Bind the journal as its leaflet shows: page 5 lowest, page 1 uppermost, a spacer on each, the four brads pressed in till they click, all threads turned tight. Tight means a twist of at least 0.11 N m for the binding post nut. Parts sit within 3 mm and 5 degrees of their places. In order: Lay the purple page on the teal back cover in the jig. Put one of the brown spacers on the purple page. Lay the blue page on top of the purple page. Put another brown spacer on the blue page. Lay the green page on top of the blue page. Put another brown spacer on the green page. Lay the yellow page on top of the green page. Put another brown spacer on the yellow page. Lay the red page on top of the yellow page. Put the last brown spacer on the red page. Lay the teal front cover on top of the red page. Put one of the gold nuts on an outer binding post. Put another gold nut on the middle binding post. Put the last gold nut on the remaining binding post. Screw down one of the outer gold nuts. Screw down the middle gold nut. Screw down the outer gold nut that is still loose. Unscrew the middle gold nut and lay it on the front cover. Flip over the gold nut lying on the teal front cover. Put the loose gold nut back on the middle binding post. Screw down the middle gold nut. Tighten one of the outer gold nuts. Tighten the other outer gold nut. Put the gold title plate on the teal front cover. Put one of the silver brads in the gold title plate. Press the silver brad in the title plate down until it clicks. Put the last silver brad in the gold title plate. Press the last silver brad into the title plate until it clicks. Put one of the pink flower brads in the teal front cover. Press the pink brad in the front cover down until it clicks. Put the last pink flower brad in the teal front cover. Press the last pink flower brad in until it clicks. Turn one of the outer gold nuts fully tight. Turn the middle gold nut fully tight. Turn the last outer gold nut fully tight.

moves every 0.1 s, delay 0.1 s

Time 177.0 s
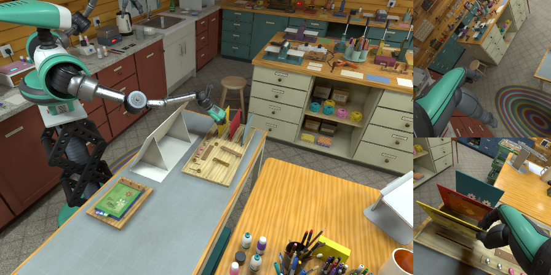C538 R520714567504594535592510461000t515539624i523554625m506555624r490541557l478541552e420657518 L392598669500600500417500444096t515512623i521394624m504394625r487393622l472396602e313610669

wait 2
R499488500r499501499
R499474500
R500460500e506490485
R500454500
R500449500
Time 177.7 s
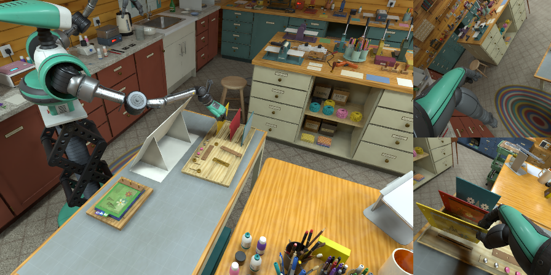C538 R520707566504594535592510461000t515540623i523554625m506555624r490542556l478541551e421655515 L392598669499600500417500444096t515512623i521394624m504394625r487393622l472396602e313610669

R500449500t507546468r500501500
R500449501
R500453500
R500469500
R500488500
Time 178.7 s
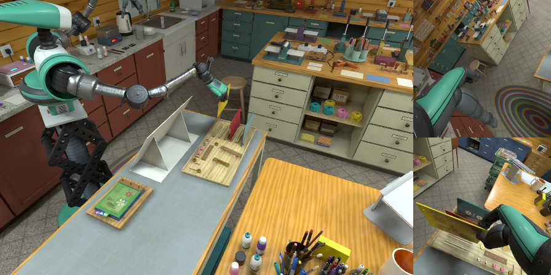C538 R520676567504594535592510462000t515540623i523554625m506555624r490543556l478541551e425647512 L392598669500600500417500444096t515512623i521394624m504394625r487393622l472396602e313610669

B499499500
B496496500
B491491500
B485485500
B480480500
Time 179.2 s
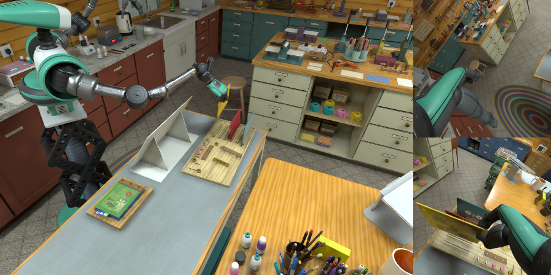C538 R519676566504594535592510462000t515540623i523554625m506555625r490543556l478541551e424647510 L392598668499600500417499444096t515512623i521394624m504394625r487393622l472396602e313610667

B475476500
Rt506546469 B471472501
B468468501
B466465501
B463463500
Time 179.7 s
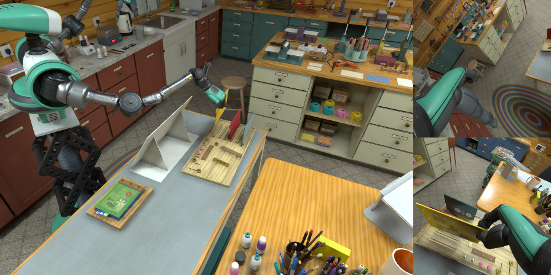C538 R516676550504593535592511462000t515540623i523554625m506555625r490543556l478541551e421647493 L389598652500600500417499444096t515512623i521394624m504394625r487393622l472396602e309610650

R500501498 B461461500
B459460500
B459459500
B460460500
B463461501
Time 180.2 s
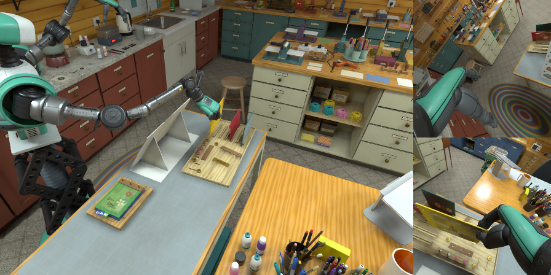C538 R508674517505593536592510462000t515540623i523554625m506555625r490543556l478541551e416645468 L380596619500600501417501444096t515512623i521394624m504394625r487393622l472396602e306610622

B465463501
B465465501
B467469500
B470472500
B475476500
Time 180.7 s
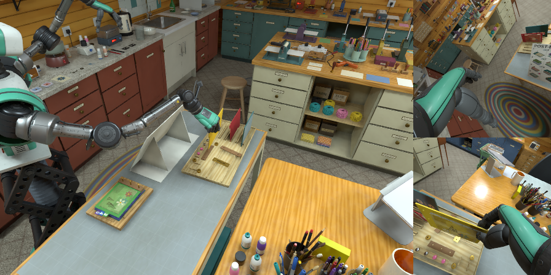C538 R505675496504593535592510462000t515540623i523554625m506555625r490543556l478541551e412646444 L377597598500600500417500444096t515512623i521394624m504394625r487393622l472396602e298611598

B480479500
B486484500
B491490500
hold
hold
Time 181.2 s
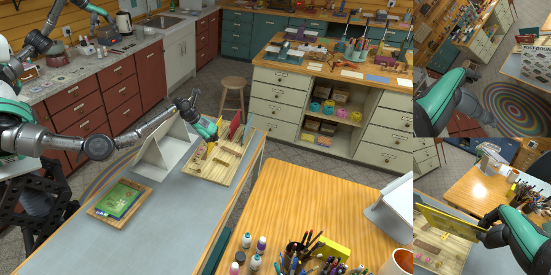C538 R504676482504593536592511462000t515540623i523554625m506555625r490543556l478541551e409646431 L377598584499600500417500444096t515512623i521394624m504394625r487393622l472396602e296611585

hold
hold
hold
hold
hold
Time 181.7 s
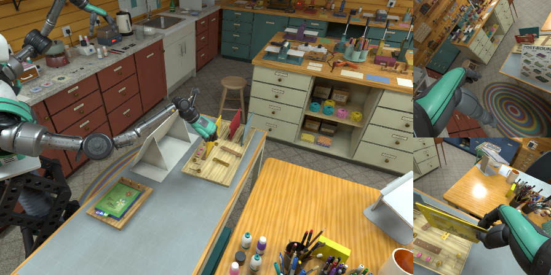C538 R503676482504593535592510462000t515540623i523554625m506555625r490543556l478541551e409646431 L376598584500600500417500444096t515512623i521394624m504394625r487393622l472396602e295611585

hold
hold
hold
hold
R490511485503500503500 L500502502
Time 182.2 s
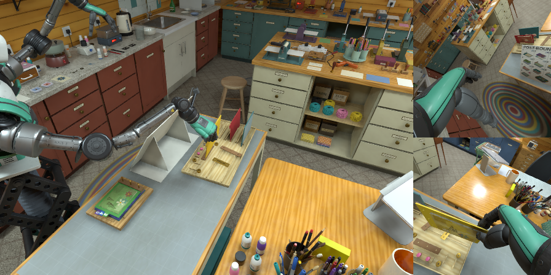C538 R503676482504593535592510462000t515540623i523554625m506555625r490543556l478541551e409646430 L375598584500600500417500444096t515512623i521394624m504394625r487393622l472396602e295611585

R479520468506499507500
R471525456507499510500t505545470
R469522457508499511500
R467521459508499513500
R466520461509499514500
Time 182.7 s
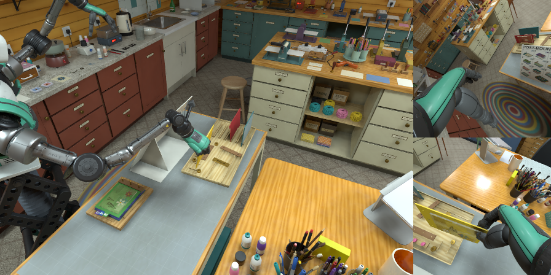C538 R493683467494590543590524464000t514540623i523554625m506555625r490543556l478541551e405655412 L375598584500600500417500444096t515512623i521394624m504394625r487393622l472396602e295611585

R464519463509499515500
R462519463509499515500e474500447
R460518464509499516500
R458517465509499517500
R457516468508499517500
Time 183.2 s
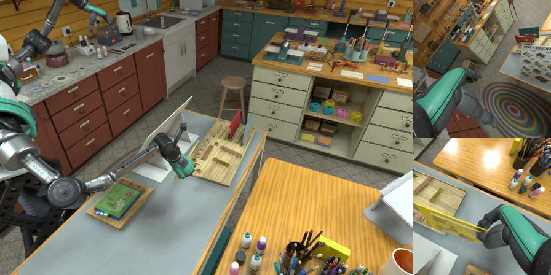C538 R476692450475580555583547470000t514540623i523554625m506555625r490543556l478541551e394658389 L375598584500600500417500444096t515512623i521394624m504394625r487393622l472396602e295611585

R456516470508499518500
R455516473508499518500
R454516474509499519500
R452517475508499519500
R451517476508499519500 L501501502
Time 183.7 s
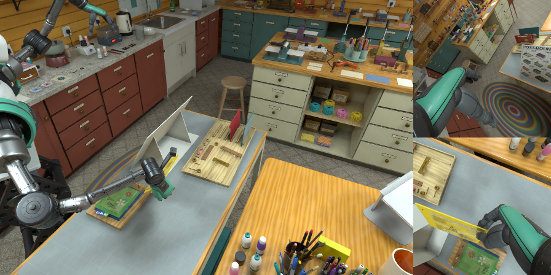C538 R454699433454561564565572478000t514540623i523554625m506555625r490543556l478541551e381656373 L375598584500600500417500444096t515512623i521394624m504394625r487393622l472396602e295611585

R450518478507499520500
R450519480507499520500
R449520482507499519500
R448521484506499519500
R448522485505499519500e472502491
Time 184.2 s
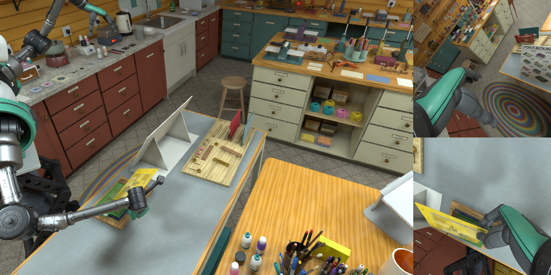C538 R427707420437532571536593490000t514540623i523554625m506555625r490543556l478541551e366663368 L375597584500600500417500444096t515512623i521394624m504394625r487393622l472396602e295611585

R448523487505499519500e475496489
R448524488504499518500e477495490
R452525491503500516500e482493490
R469516495501500510500e491492493
R487507499
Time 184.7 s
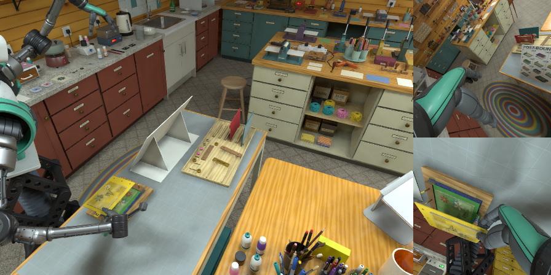C538 R404716413431509572509600497000t514540623i523554625m506555625r490543556l478541551e354662363 L375598584500600500417500444096t515512623i521394624m504394625r487393622l472396602e295611585

R499501501500499501500
hold
hold
hold
hold
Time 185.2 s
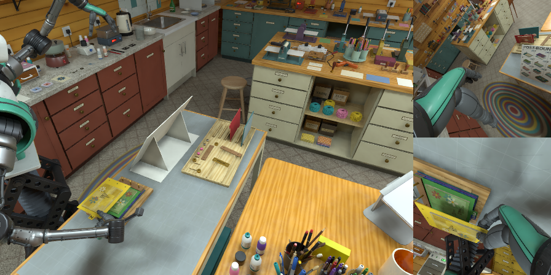C538 R398718412430503571502600498000t514540623i523554625m506555625r490543556l478541551e353661362 L375597584500600500417500444096t515512623i521394624m504394625r487393622l472396602e295611585

hold
R500501503
hold
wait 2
R510501510499500502500
R520502520498499504500
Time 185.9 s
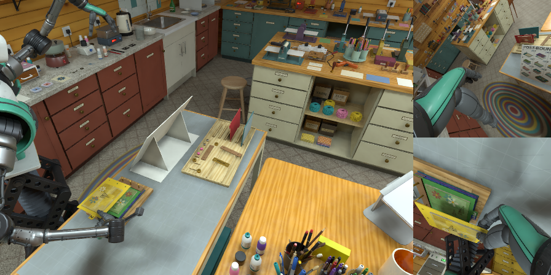C538 R398718412430503571502600497000t514540623i523554625m506555625r490543556l478541551e354661362 L375597584500600500417500444096t515512623i521394624m504394625r487393622l472396602e295611585

R527502526497498505500
R526503525497499505500
R519505518498500504500
R510507511
hold
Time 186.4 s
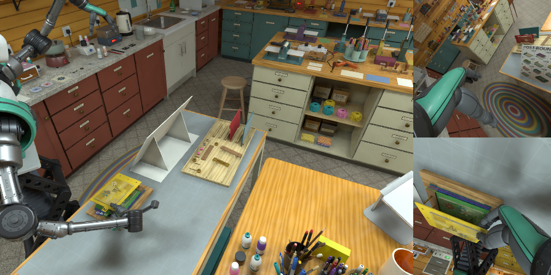C538 R409720422429500570495600494000t514540623i523554625m506555625r490543556l478541551e368664369 L376598584500600500417500444096t515512623i521394624m504394625r487393622l472396602e295611585

hold
hold
R500501502
hold
hold
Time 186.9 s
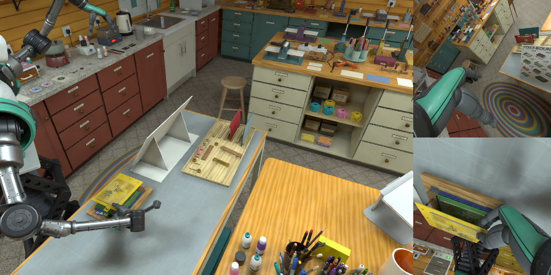C538 R409721423429500570494600494000t514540623i523554625m506555625r490543556l478541551e368665370 L375597584500600500417500444096t515512623i521394624m504394625r487393622l472396602e295611585

R500503502
R499505502500499501500
R500505502499499501500
R501503503498500501500
R501501503498500501500
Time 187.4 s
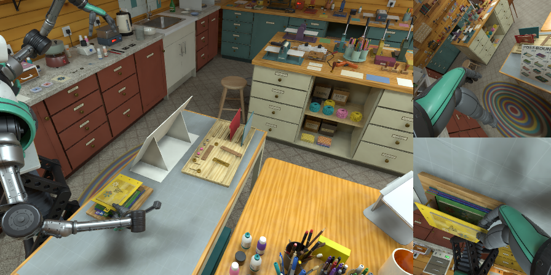C538 R409722423428500569494600494000t514540623i523554625m506555625r490543556l478541551e369665371 L375597584500600500417500444096t515512623i521394624m504394625r487393622l472396602e295611585

R500501503498500501500
R500500502496500502500
R500500502495500502500
hold
R500501501498500501500
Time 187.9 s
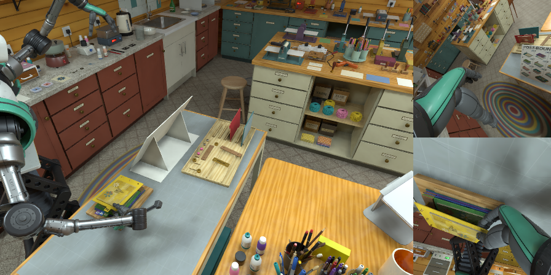C538 R409722424428502570491599488000t514540623i523554625m506555625r490543556l478541551e370665371 L375597584500600500417500444096t515512623i521394624m504394625r487393622l472396602e295611585

R500501501
hold
hold
R501501503496500502500
R501501504493500503500t503535481i496480490m499482490
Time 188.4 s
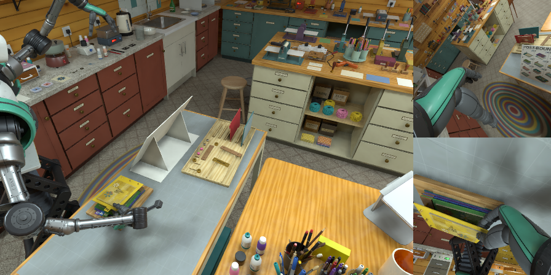C538 R409722424428503570490599486000t514540623i523554625m506555625r490543556l478541551e370665371 L375597584500600500417500444096t515512623i521394624m504394625r487393622l472396602e295611585

R501500503494500503500t500513495i499493497m499493497
R501499502t500499500i500501500m501500500
R500499502t501499500m501501500
R500498502t501499500i500502500m501502500
Rt500499499i500502499m500502499e501494496
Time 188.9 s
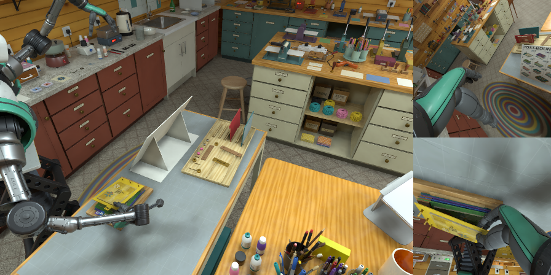C538 R410722424428505569487597480005t514537624i523556626m506557625r490543556l478541551e372664372 L375597584500600500417500444096t515512623i521394624m504394625r487393622l472396602e295611585

R500498501t500495500i500506500m500505500r500499501l500499501
R500498501t500495500i500506500m500505500r500498504l501499504e503490495
R500498502i500504500l500499503e503490496
Rt501498501i500501500r500499507l501498503
R501500502499500499500l501498503
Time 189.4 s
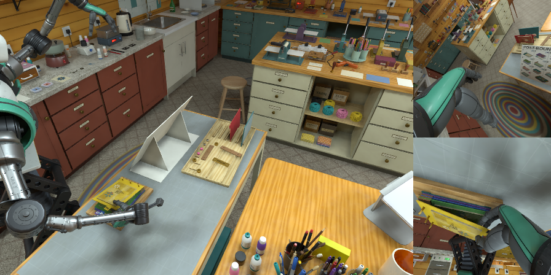C538 R410721424428505569487597480016t514532624i523563625m506563625r490541560l478540555e373661370 L375597584500600500417500444096t515512623i521394624m504394625r487393622l472396602e295611585

R502501501495498495500r500500504l501499503
R502501501489496490500r500500502
R502502501486495486500r500500502l500500502
R502502501486495486500
R503502501486495486500
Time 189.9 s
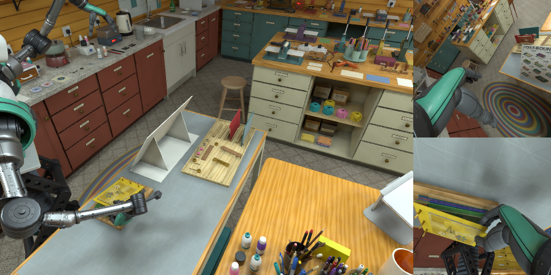C538 R410722424427525564503594466017t515531625i523563625m506564625r490540566l478538559e374656368 L375597584500600500417500444096t515512623i521394624m504394625r487393622l472396602e295611585

R503501501487496487500l501501501
R502501502491497491500
hold
hold
hold
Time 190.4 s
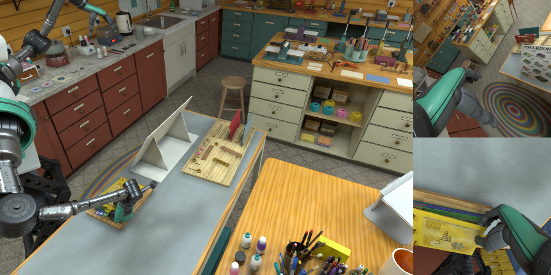C538 R411723423429545555518587453017t515531625i523563625m506564625r490540566l479539560e375649365 L375597584500600500417500444096t515512623i521394624m504394625r487393622l472396602e295611585

hold
hold
R502502503
hold
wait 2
R509500495t500497500i500503500m500504500
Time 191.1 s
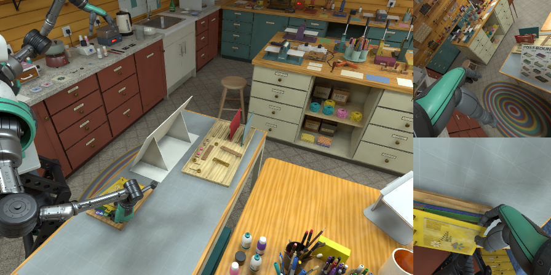C538 R411723423429544555518587454017t515531625i523563625m506564625r490540566l479539560e375649365 L375597584500600500417500444096t515512623i521394624m504394625r487393622l472396602e295611585

R516496487
R522485482
R523474481500499499500
R521472481500496495500m500498500
R517478481501492490500
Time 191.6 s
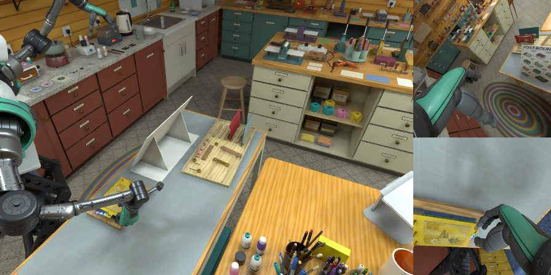C538 R418717416429545555519587454024t515528625i523566625m506568625r490540566l479539560e376646365 L375597584500600500417500444096t515512623i521394624m504394625r487393622l472396602e295611585

R514487483501488487500
R513493485501487485500
R513496486501487484500
R514497486501487484500
R516497486500487485500
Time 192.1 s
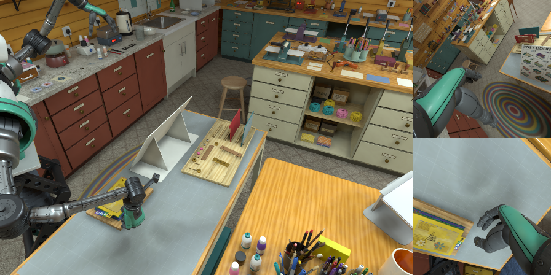C538 R427710405433561542549579463023t515528625i523566625m506566625r490540566l479539560e371646362 L375597584500600500417500444096t515512623i521394624m504394625r487393622l472396602e295611585

R517496486499486485500
R518496487499486485500
R518496487499486485500
R520496487499487485500
R521496486499486485500
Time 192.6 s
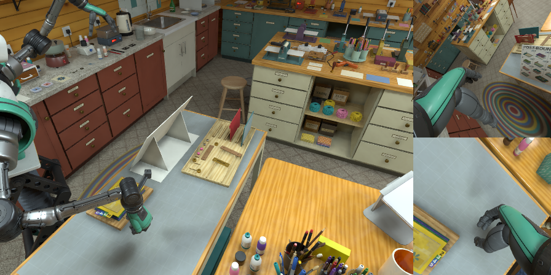C538 R436708397443578527575562477023t515528625i523566625m506566625r490540566l479539560e367649361 L375597584500600500417500444096t515512623i521394624m504394625r487393622l472396602e295611585

R523497486499486485500
R523497487498486486500
R525497487498486486500
R525497487498486486500e498501499
R526497487499485486500
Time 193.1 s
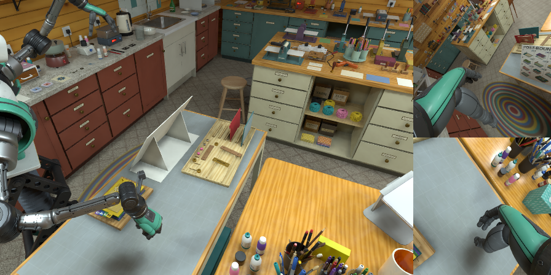C538 R448707389460590513591541497023t515528625i523566625m506566625r490540566l479539560e365650361 L375597584500600500417500444096t515512623i521394624m504394625r487393622l472396602e295611585

R527497487498485486500
R528496487498485485500
R528498487498485486500
R528499487499485486500
R529499487499485486500
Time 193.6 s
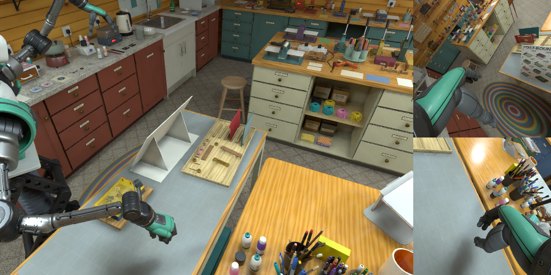C538 R463706381480598503596518521023t515528625i523566625m506566625r490540566l479539560e367650361 L375597584500600500417500444096t515512623i521394624m504394625r487393622l472396602e295611585

R529500487499485486500
R528501488498486487500
R518501493499491491500
hold
hold
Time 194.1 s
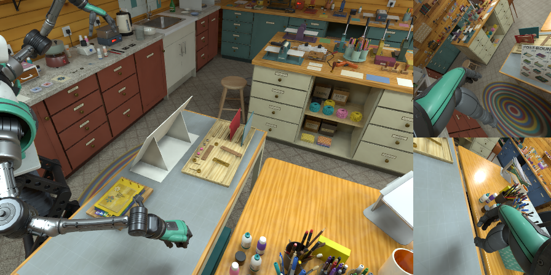C538 R477706375500600500591500541023t515528625i523566625m506566625r490540566l479539560e372650364 L375597584500600500417500444096t515512623i521394624m504394625r487393622l472396602e295611585

hold
hold
hold
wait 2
R498500503
hold
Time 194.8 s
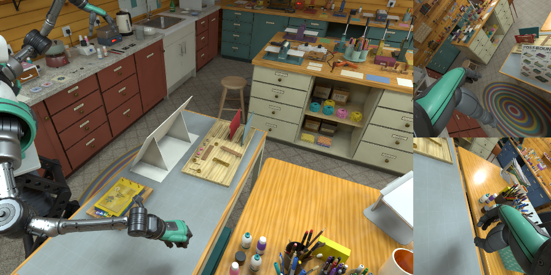C538 R476706375500600500591500541023t515528625i523566625m506566625r490540566l479539560e372651364 L375597584500600500417500444096t515512623i521394624m504394625r487393622l472396602e295611585

hold
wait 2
B505502506
B513505515
R500500503 B523509527
B531513536
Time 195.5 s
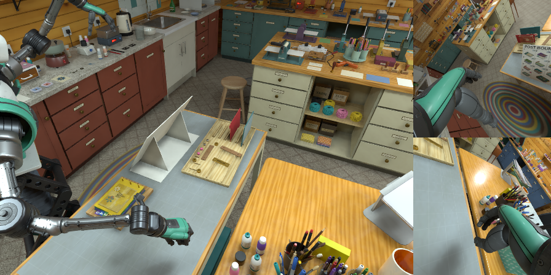C538 R478706379500600501591499542023t515528625i523566625m506566625r490540566l479539560e374651367 L374597585500600501418500443096t515512623i521394624m504394625r487393622l472396602e295611586

B537516543
B540518546
B540517547
B538516545
B533514540
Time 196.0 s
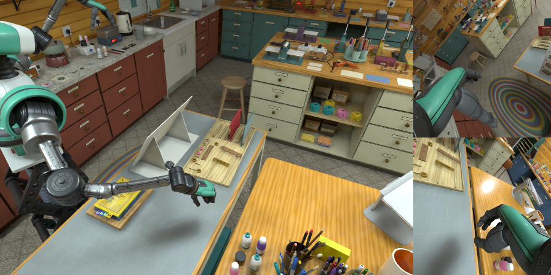C538 R500706423500600500584500555023t515528625i523566625m506566625r490540566l479539560e398651395 L367598613499600500427500431096t515512623i521394624m504394625r487393622l472396602e287611601

B526511531
B518507520
B509503510
R498501498500500500500 B507502508
R499501498 B512501514
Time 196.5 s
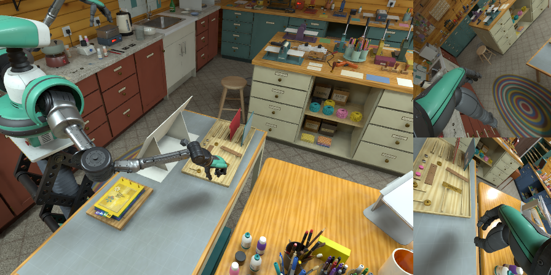C538 R509705452500600500578500562023t515528625i523566625m506566625r490540566l479539560e411651414 L359598630500600499434499425096t515512623i521394624m504394625r487393622l472396602e282611609

B522501524
B531500533
B537500539
B541500542
R509508502 B542499543
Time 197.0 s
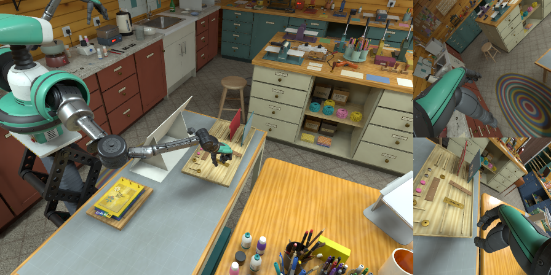C538 R517704477501600500572500569023t515528625i523566625m506566625r490540566l479539560e427650433 L352597640500600500441500419096t515512623i521394624m504394625r487393622l472396602e282610614

B541497542
R504505502 B537496539
R501503504 B532497533
B526498526
B518499518
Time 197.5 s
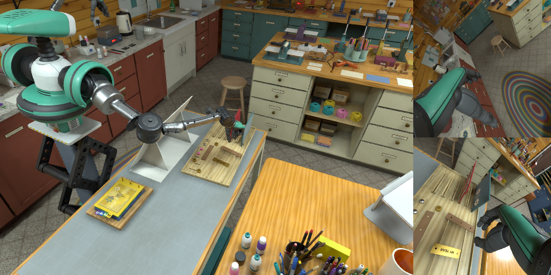C538 R533706517500600499563501578023t515528625i523566625m506566625r490540566l479539560e448650464 L349598658499600500452499412096t515512623i521394624m504394625r487393622l472396602e280610622

B509500509
R497499492
R497499493
hold
hold
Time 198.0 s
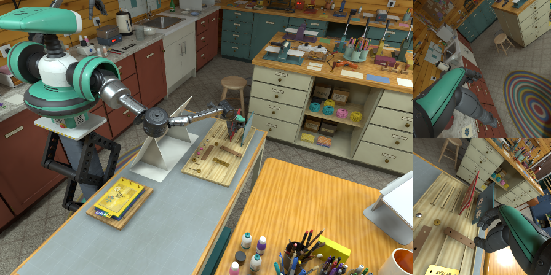C538 R535705531500600500559500581023t515528625i523566625m506566625r490540566l479539560e451652470 L345597663500600500456500410096t515512623i521394624m504394625r487393622l472396602e277610624

hold
hold
hold
hold
hold
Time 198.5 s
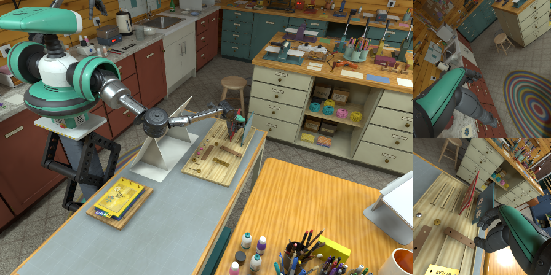C538 R536706531500600500559500581023t515528625i523566625m506566625r490540566l479539560e451652470 L345598663500600500456499410096t515512623i521394624m504394625r487393622l472396602e277610624

hold
R494480502497503499500t500495500i500505500m500505500
R488458503493505497500t500492500i500508500m500509500
R484443503491506496500
R484447502490505496500m500504500
